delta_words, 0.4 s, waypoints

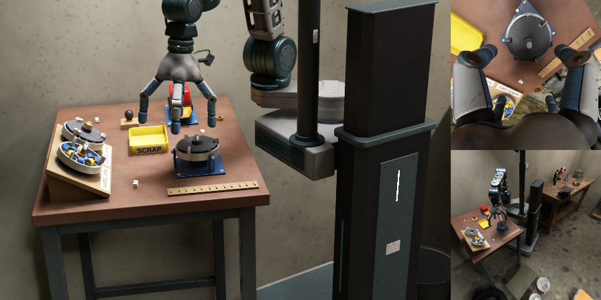R -131 574 1518, -9 99 -13, 2 -13 -99, 142, tips 0 -81 158, 81 0 158, 0 80 158, -81 0 158. Base. Camera 714, -1 40 92, 100 3 0

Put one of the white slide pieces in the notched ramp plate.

R left 6 down 5 near 5 cw 2 close 34t500519500i482500500m500482500r517500500 B500500500
